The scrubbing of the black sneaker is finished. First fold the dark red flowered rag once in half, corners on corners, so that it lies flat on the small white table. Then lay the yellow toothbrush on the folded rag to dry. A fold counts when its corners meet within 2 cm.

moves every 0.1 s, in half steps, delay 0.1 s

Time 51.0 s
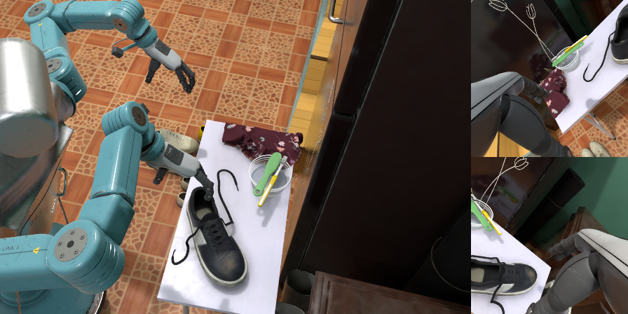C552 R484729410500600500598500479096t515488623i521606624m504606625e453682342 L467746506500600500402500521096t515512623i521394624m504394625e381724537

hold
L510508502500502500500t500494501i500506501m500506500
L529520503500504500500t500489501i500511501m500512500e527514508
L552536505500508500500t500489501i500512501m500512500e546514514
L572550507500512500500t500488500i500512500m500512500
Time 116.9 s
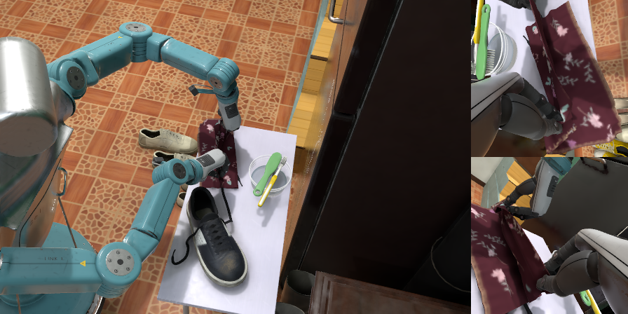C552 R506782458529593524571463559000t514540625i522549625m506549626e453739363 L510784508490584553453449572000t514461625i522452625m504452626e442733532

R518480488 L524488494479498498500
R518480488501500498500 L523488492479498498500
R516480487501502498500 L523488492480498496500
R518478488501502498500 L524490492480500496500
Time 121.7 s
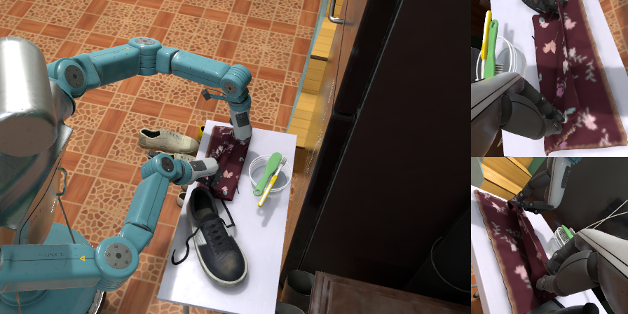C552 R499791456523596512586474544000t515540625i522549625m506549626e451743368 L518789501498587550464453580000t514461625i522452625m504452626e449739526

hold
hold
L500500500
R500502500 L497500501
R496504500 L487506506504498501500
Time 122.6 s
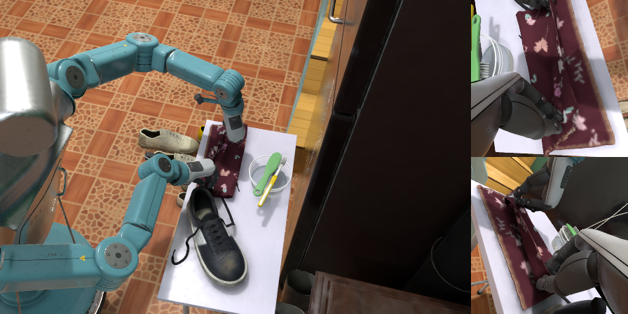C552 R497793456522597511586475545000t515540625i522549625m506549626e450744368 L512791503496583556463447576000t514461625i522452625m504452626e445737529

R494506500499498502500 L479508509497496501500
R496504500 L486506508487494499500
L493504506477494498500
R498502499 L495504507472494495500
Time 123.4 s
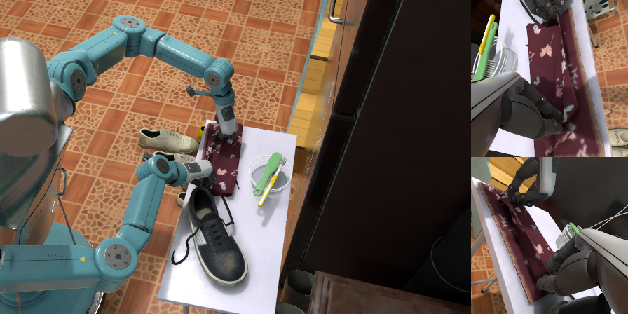C552 R495794456521597511586476546000t515540625i522549625m506549626e450744368 L507794505496596529455473585000t514462625i522452625m504452626e435729536

R498502499 L497504507470492495500
R498502499 L495504507470492495500
R498502499 L495504507472494495500
R498502499 L498504506478496496500
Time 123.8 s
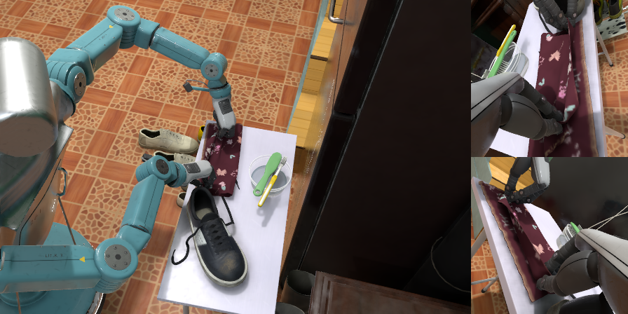C552 R495795456521597511586476546000t515540625i522549625m506549626e450744368 L507795505498599510450490586000t514462625i522452625m504452626e432725538

L499504504484496498500
hold
L500500500496500499500
hold
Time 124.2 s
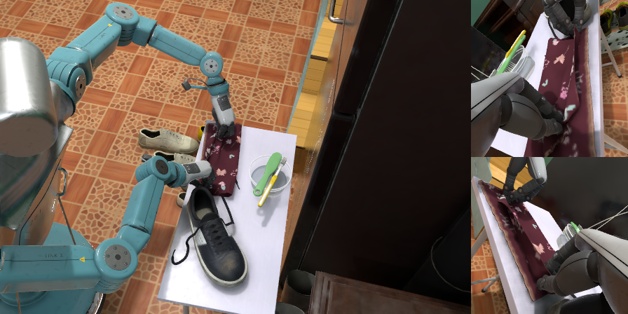C552 R495795456521597511586476546000t515540625i522549625m506549626e450745368 L506795505500600500449500586000t514462625i522452625m504452626e431724539

hold
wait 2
L500502500500494500500
L500502500500486500500
L499504502500478500500
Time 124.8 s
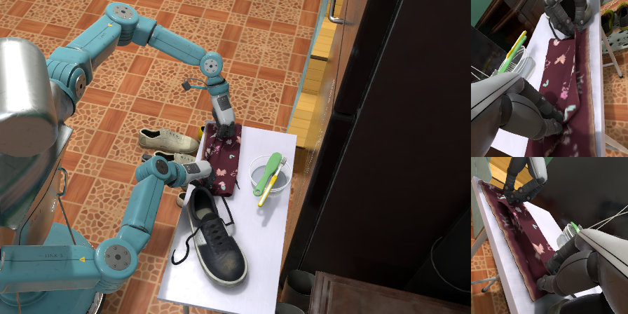C552 R495795456521597511586476546000t515540625i522549625m506549626e450745368 L507795505500600500446500584000t514462625i522452625m504452626e431722539

L499504502500472500500
L500504500499472502500
L500502500499474502500
L500502500500482500500
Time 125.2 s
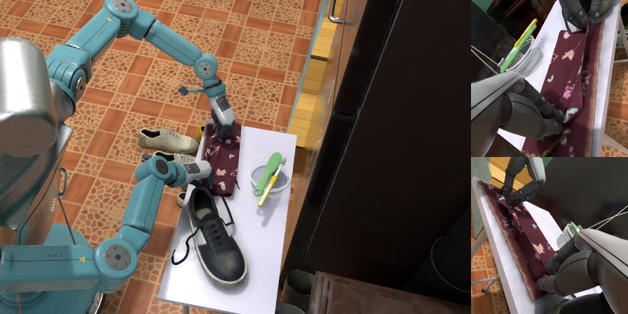C552 R495795456521597511586476546000t515540625i522549625m506549626e450745368 L507796505500600500431500573000t514462625i522452625m504452626e430715540

hold
L500502500500498500500
hold
hold
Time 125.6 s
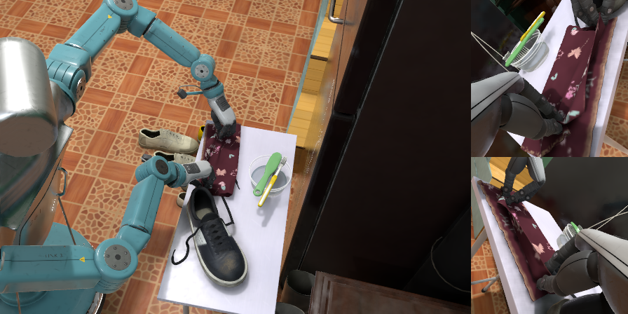C552 R495795456521597511586476546000t515540625i522549625m506549626e450745368 L507796505500600500427500569000t514462625i522452625m504452626e431714540

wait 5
Lt504479491i498510495m500504497
L497502501t502497497i499494500m500490500
L497502503t502513499i500483501m500484500
L498502506t502517500i500479501m501480500
Lt501519500i499481499m501483500
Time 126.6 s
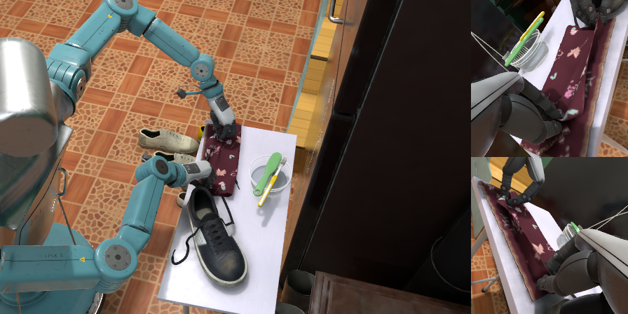C552 R495795456521597511586476546000t515540625i522549625m506549626e450745368 L506796506500600500427500569015t515469624i521440625m504438625e431713540

L499502504t500509500i499483499m500491500
L499502504t500502500i499488498
L499500504i500492499
L499500504i500496500
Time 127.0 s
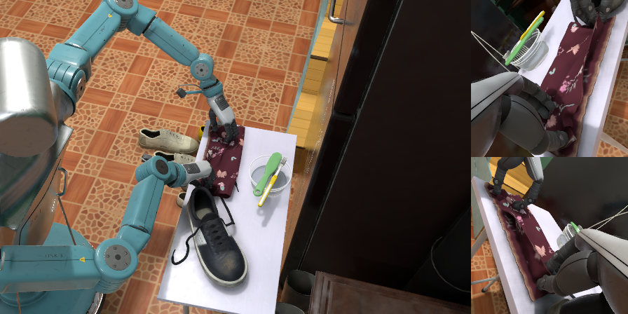C552 R495795456521597511586476546000t515540625i522549625m506549626e450745368 L506796506500600500427500569036t515477624i520423624m504429625e431712540

L498502506t500496500i500497501
Lt500490498i500504501m500502499
L497502503t501484496i500510500m500505498
Lt501482495i500513499m500506498
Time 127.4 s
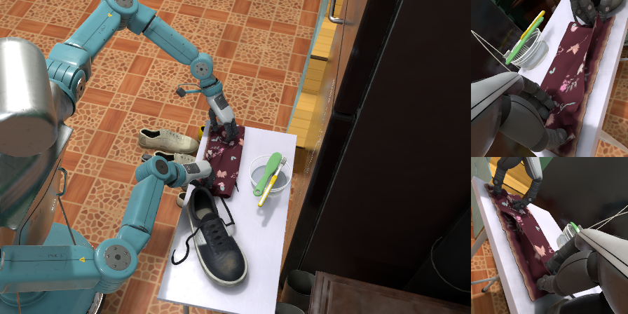C552 R495795456521597511586476546000t515540625i522549625m506549626e450745368 L505796507500600500427500569026t516469623i520425625m504431624e431711540

Lt501489497i500509499
Lt499514503i501500501m500496502
Li501497502
Li501496502
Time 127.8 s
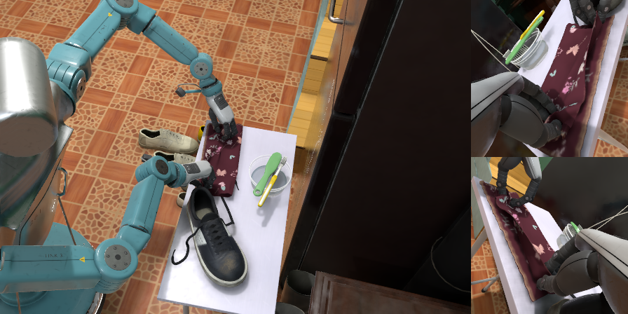C552 R495795456521597511586476546000t515540625i522549625m506549626e450745368 L505796507500600500427500569024t515470623i521431625m504431625e431711540

hold
Li500497501
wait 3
L499504502t500505500i500493500m500495500
L501504503t500510500i500486500m500491500
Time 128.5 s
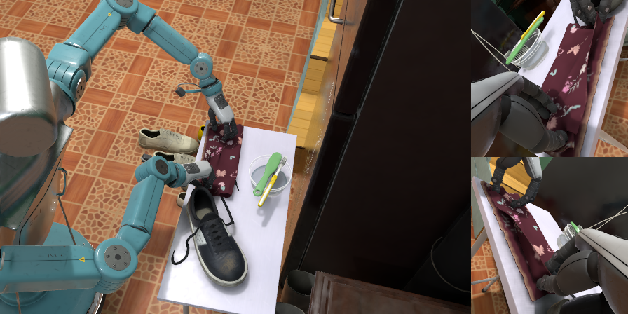C552 R495795456521597511586476546000t515540625i522549625m506549626e450745368 L505796507500600500427500569033t515477624i521429626m504429625e431711540

L502502505t500509500i500485500
L502502507i500487499
L502504507m500498500
L503504508
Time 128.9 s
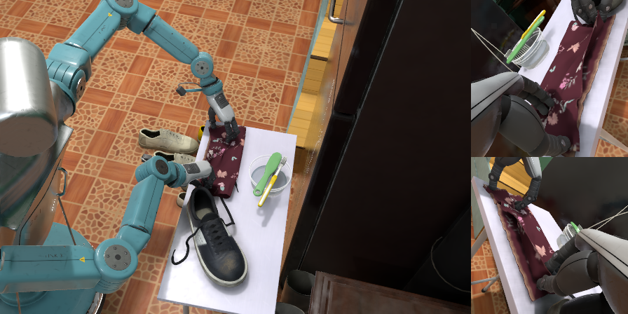C552 R495795456521597511586476546000t515540625i522549625m506549626e450745368 L506796508500600500427500569052t515485624i521415625m504420625e431711540

L503502508i499498500
L503502508i499500501
L502502507t500502501i499501501
Li500502501
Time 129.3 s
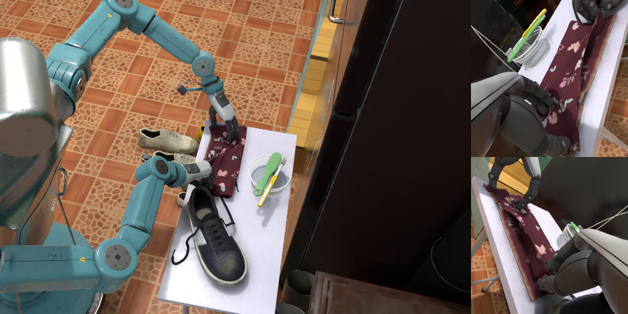C552 R495795456521597511586476546000t515540625i522549625m506549626e450745368 L506796509500600500427500569053t515485624i521415625m504420625e431712540

Lt500501500i500498500
Lt500495500i500502500m500502500
Lt500490498i500506499m500503499
Lt501488498i500509499m500505499
hold
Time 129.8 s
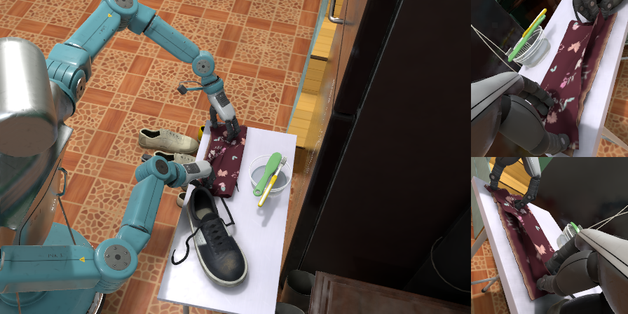C552 R495795456521597511586476546000t515540625i522549625m506549626e450745368 L506796510500600500427500569042t515477623i521419625m504423625e431712540

Lt500497500i500504500m500504500
hold
Lt499503501
Lm500501500
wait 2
R498500499t503524490i497484493m499491495 Lt500502500
R496498499t502511495i499496498m498501498 L501500503i499501500
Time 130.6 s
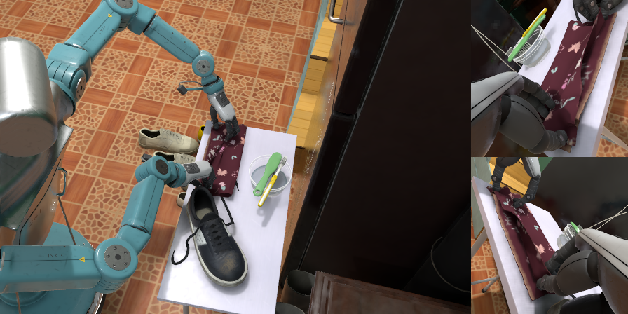C552 R495795456521597511586476546000t515540625i522549625m506549626e450745368 L506796510500600500427500569037t515476624i522421625m504427625e431712540

R495496496t501492499i499514501m498516499
R495494496t500482500i499523501m499520500 L499498502
R493494497t501480500i499522500m500519500 L500498500
R490492498t500486500i499516499m500512500 L500496500
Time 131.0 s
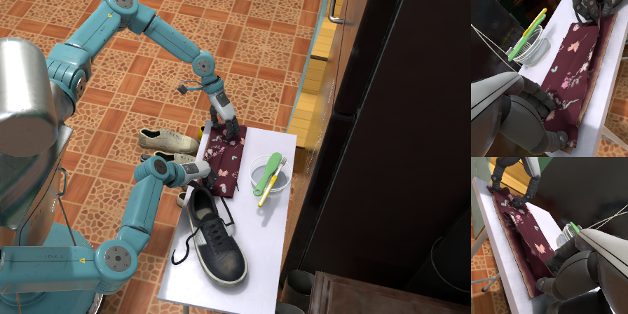C552 R494794456521597511586476546019t515530625i522563626m504564626e450744367 L506796510500600500427500569038t515478624i521422625m504427625e431711540

R493494497i500505499
R493494495t500499500 L500496500i500499500
R493496497i500499500 L500496500t500506501i500500501m500496501
R493498497t500501500 L500496500t500508501i500498501m500493501
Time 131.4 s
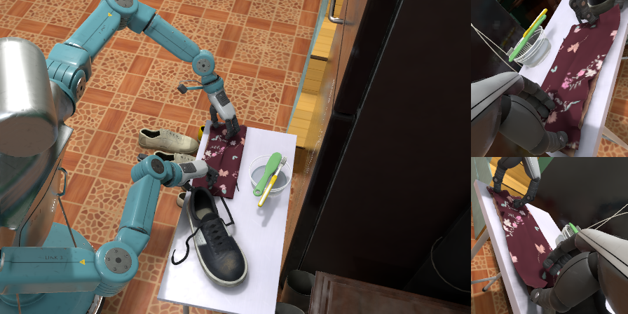C552 R492793455521597511586476546037t515521624i521572625m504572625e451744365 L506795510500600500427500569039t515478624i521422625m504427625e431710540

R493498497 L500496500
R489498496 L500496500i500499500
R485494494 L500494500
R479490494 L500492500
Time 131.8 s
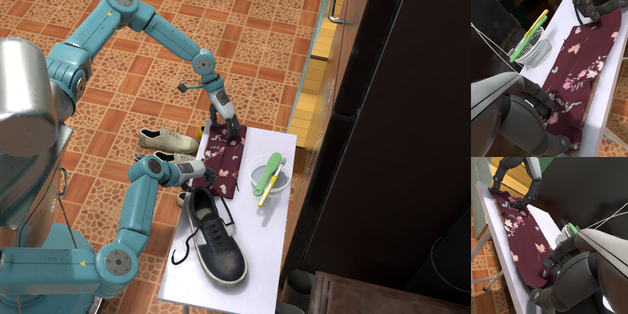C552 R490792454521597511586476546036t515521624i521572626m504572625e451744364 L506794510500600500427500569050t515485625i521421626m504420626e431709540

R474480494 L500484500
R474470494 L500478500
R477464493 L500472500
R479462494 L500470500
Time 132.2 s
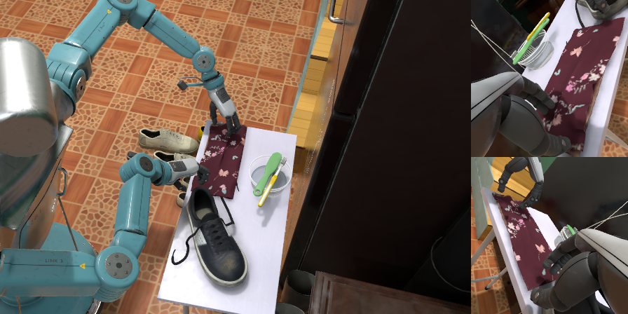C552 R485787453521597511586476546036t515521624i521572626m504572625e452743362 L506791510500600500427500569050t515486625i521421626m504420626e431705540

R484466496 L500474500
R493476497 L500482500
R498488499
L500498500
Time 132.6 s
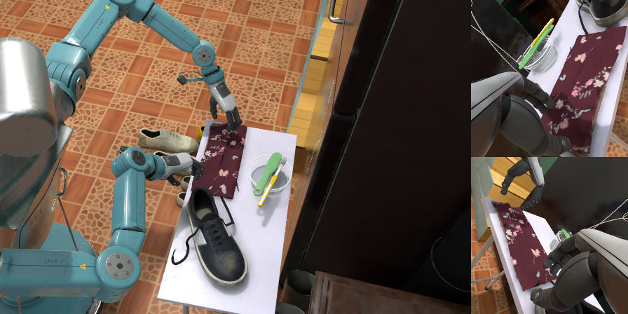C552 R482781452521597511586476546036t515521624i521572626m504572625e453741361 L506786510500600500427500569050t515486625i521421626m504420626e431702539

hold
hold
hold
Le495506502
Le490514505
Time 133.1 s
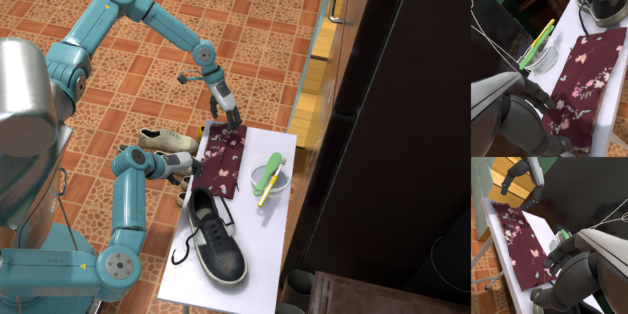C552 R482781452521597511586476546036t515521624i521572626m504572625e453741362 L506786510500600500427500569050t515486625i521421626m504420626e430702540

Le487518506
hold
R499490497 L501490496t500494500i500506500m500506500e490508503
R496472494 L504472489498498499500i500511500m500511500e493498502
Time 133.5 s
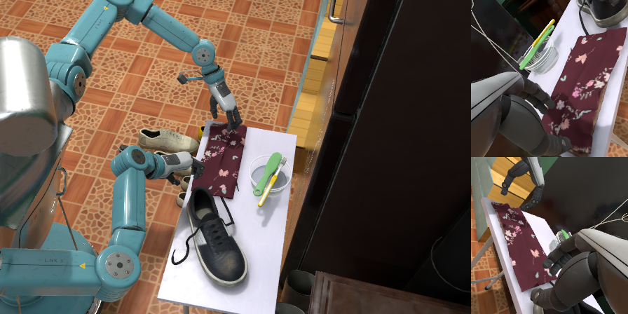C552 R482781452521597511586476546036t515521624i521572626m504572625e453740361 L506786510500600500427500569050t515486625i521421626m504420626e429705540

R494446487 L511450478499496497500t500494500i500506500m500506500
R491422479 L512428468497494497500t500495500i500506500m500506500
R492414465e523434468 L519424452496494494500t500495500
R492426448499502502500e526416454 L527436431496490494500t500495499i500506499m500503499
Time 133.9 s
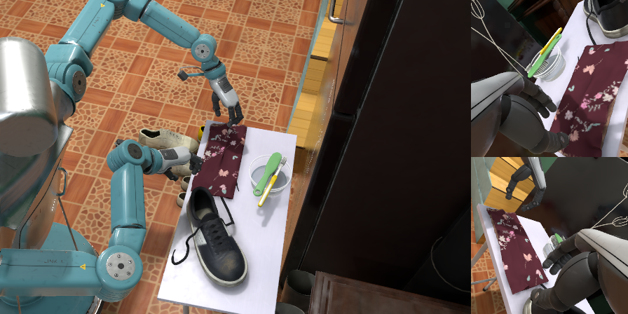C552 R481768449521597511586476546036t515521624i521572626m504572625e456732358 L509774505502600498425502566035t515479625i521430626m504429626e427700540

R496444434499506504500e520418443 L533458414496490494500t500498500i500501500
R500460427498508506500e511432438 L536476409495488496500t500499500
R501470425498508506500e504454435 L536484413494486493500e534662485
R501474421498508506500 L540486413495484492500i500499500e551644462
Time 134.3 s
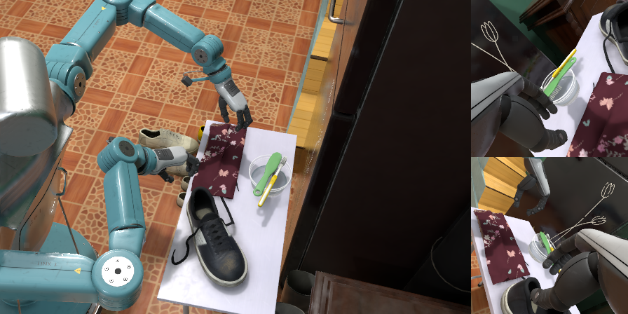C552 R480757435520598510588478542036t515521624i521572626m504572625e459718345 L515766487505600496421507560029t515476625i521432626m504431625e433721539

R501472415498510506500 L543482401497486492500
R502474413496510505500 L542486398497486492500
R502476413497510503500 L541490400495486492500
R500478406499512504500 L537498405497488492500
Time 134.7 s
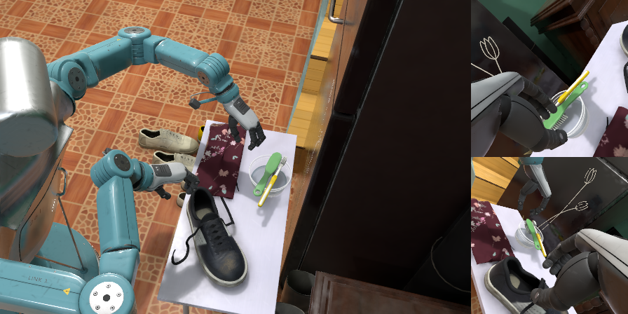C552 R480752418517598507591481537036t515521624i521572626m504572625e457714330 L524763467511599493415513552029t515476625i521431626m504431625e447740526

R501480399498514506500 L532506412496490494500
R500486395498516506500 L529514421496492494500
R500490395499516504500 L526520427498494495500
R499492399499516504500 L524522432498494495500
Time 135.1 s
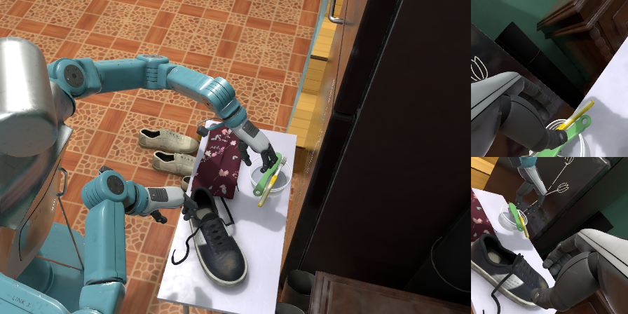C552 R480748396515599505595484527036t515521624i521572626m504572625e449712311 L531765449515598492412517545030t515476625i521431626m504431625e457749513

R499494409499514504500 L521520440498494495500
R501496432497510501500 L516516455500496496500
R500498455497508501500 L510510468
R500498478 L506504485499498497500
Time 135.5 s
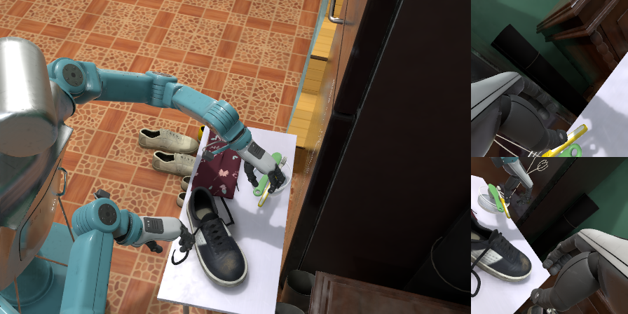C552 R480747379514599503597485519036t515521624i521572626m504572625e441712300 L535769438518598492412520542030t515476625i521431626m504431625e461753504

hold
L500500500500500500500
R500500500
hold
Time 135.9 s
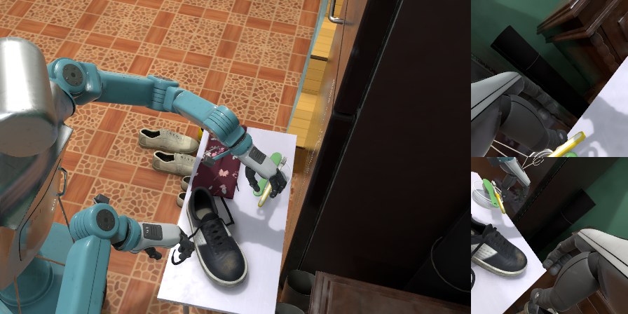C552 R479747378514599502597486518036t515521624i521572626m504572625e440712299 L535769436519598491411521541030t515476625i521431626m504431625e461753503

L496510499500502500500
L493526495500504500500
L493536495500504500500
L495538496500504500500
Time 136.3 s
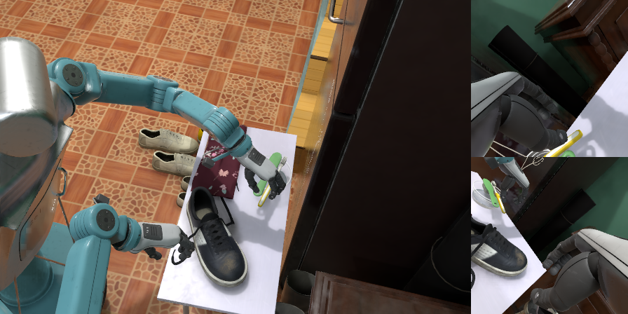C552 R479747378514599502597486518036t515521624i521572626m504572625e440712299 L535772436519598491412521543030t515476625i521431626m504431625e460754504

L497536497
L499532497
L501530498
L500528500
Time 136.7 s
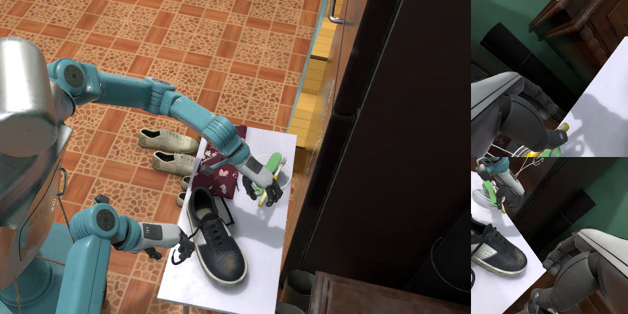C552 R479747378514599502597486518036t515521624i521572626m504572625e440712299 L534779435518598491413521544030t515476625i521431626m504431625e458757503

L500520500
hold
hold
Lt500498500i500502500
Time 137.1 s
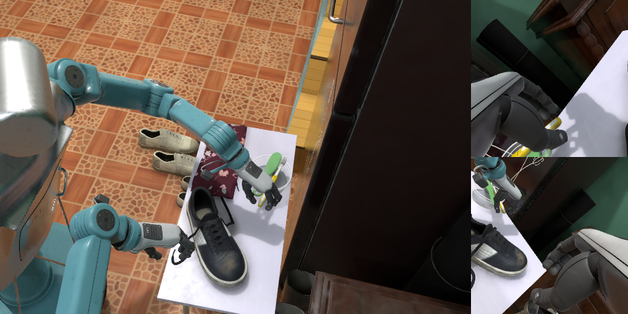C552 R479747378514599502597486518036t515521624i521572626m504572625e440712299 L534783435518598491413521544029t515476625i521431626m504431625e457758503

Lt500494500i500506500m500504501
Li500506500
Lt500494500i500507500m500504501
Lt500495500i500507500m500506500
Lt500495500i500507500m500506500
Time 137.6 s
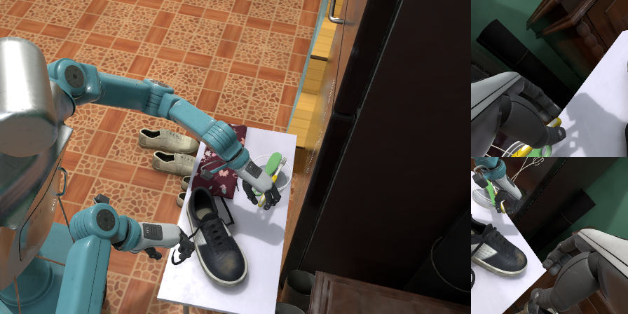C552 R479747378514599502597486518036t515521624i521572626m504572625e440712299 L534783435518598491413521544018t515469625i521438626m504435626e457758503

Lt500495500i500507500m500506500
Lm500506500
Lt500500499i500502499m500506499
Lt500497499i500503499m500502499
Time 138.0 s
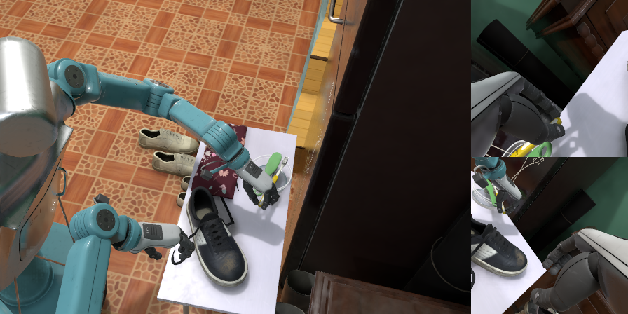C552 R479747378514599502597486518036t515521624i521572626m504572625e440712299 L534783435518598491413521544010t515467625i521443627m504442626e457758503

Lt501489497i500508497m500502498
Lt501483495i500511496m500502498
Lt502480493i499513495m500504498
Lm500505498
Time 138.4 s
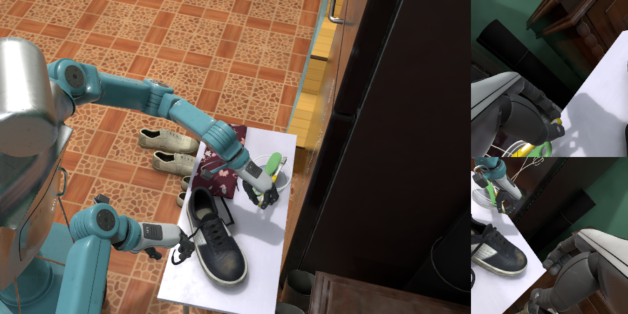C552 R479747378514599502597486518036t515522624i521572626m504572625e440712299 L534783435518598491413521544007t515466625i522445626m504443625e457758503

hold
Lt502482494
hold
hold
L500478500
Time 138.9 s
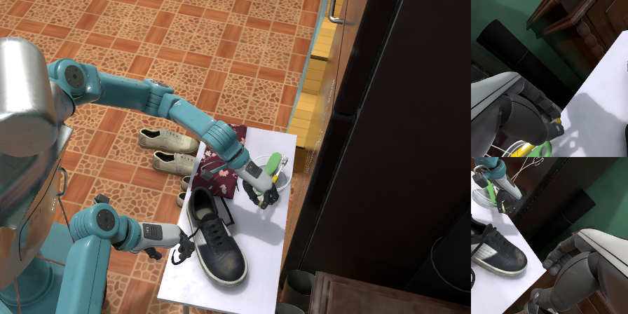C552 R479747378514599502597486518036t515521624i521572626m504572625e440712299 L534783435518598491413521544007t515466625i521445626m504443625e457758503

L497454501
L487436512
L475438525
L469456531
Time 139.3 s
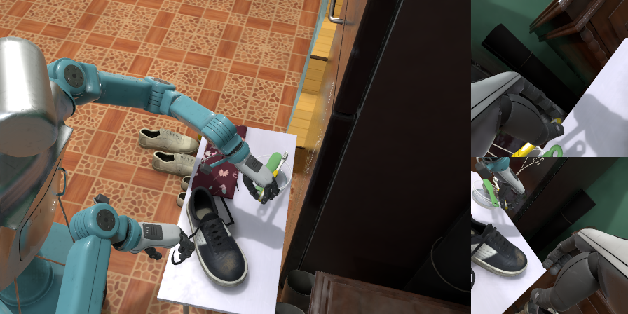C552 R479747378514599502597486518036t515521624i521572626m504572625e440712299 L532773437519598491413521544007t515466625i521445626m504443625e458754506

L470480527
L481496516
hold
hold
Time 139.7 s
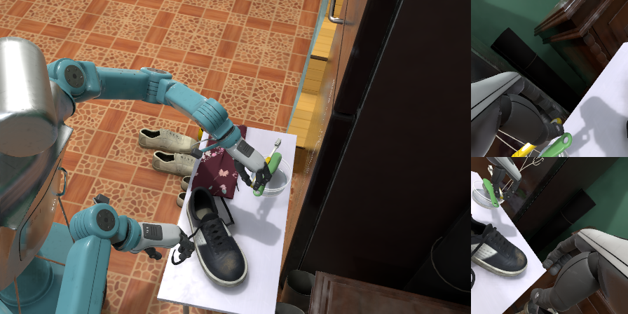C552 R479747378514599502597486518036t515521624i521572626m504572625e440712299 L527769441519598491413521544007t515466625i521445626m504443625e456753511

hold
L487506512499498502500
L472512528499494502500e472492532
L455518545499488502500e455490549
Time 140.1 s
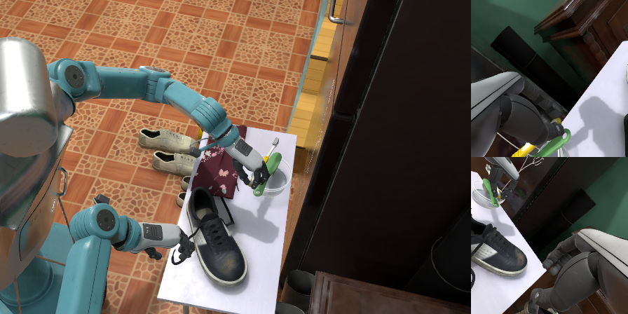C552 R479747378514599502597486518036t515521624i521572626m504572625e440712299 L525770444518598491412520542007t515466625i521445626m504443625e453752514

L442522555501484503500e443486557
L434528560501482503500
L433528562501482503500
L443532553501484503500
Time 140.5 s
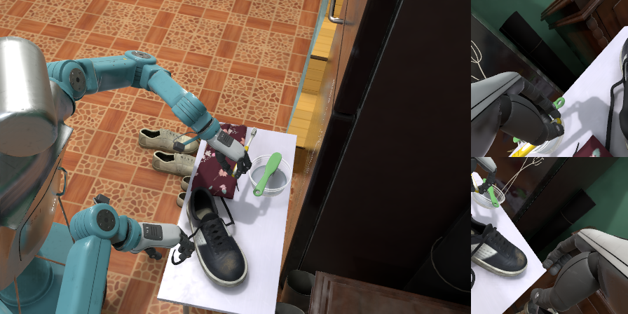C552 R479747378514599502597486518036t515521624i521572626m504572625e440712299 L512775456518598493407519531007t515466625i521445626m504443625e440748526

L459538540501488503500
L473544526501492503500
L482546519501494503500
L487548510502496501500
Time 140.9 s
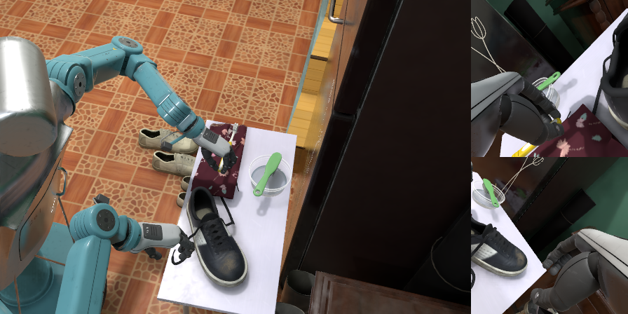C552 R479747378514599502597486518036t515521624i521572626m504572625e440712299 L505783462517598495405518525007t515466625i521445626m504443625e433745531

L491548507
L493544506500498500500
L496536505
L497522501500498500500
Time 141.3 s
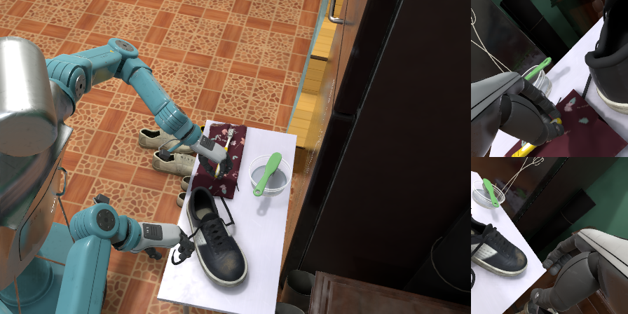C552 R479747378514599502597486518036t515521624i521572626m504572625e440712299 L504793464517598495404517524007t515466625i521445626m504443625e428748531

hold
hold
hold
Lt501491498i499507498m500503499
Lt499500500i500501500m500501500
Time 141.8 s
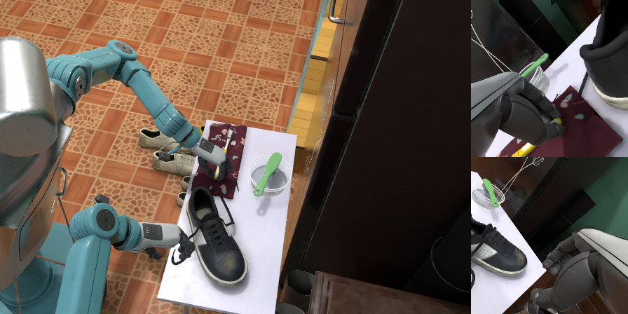C552 R479747378514599502597486518036t515521624i521572626m504572625e440712299 L504794464517598496404517523007t515466625i521445626m504443625e428749530

Lt500501500i500499500m500499500
Lt500501500i500498500m500498500
Lt500501500i500497500m500497500
Lt500502500i500497500m500497500
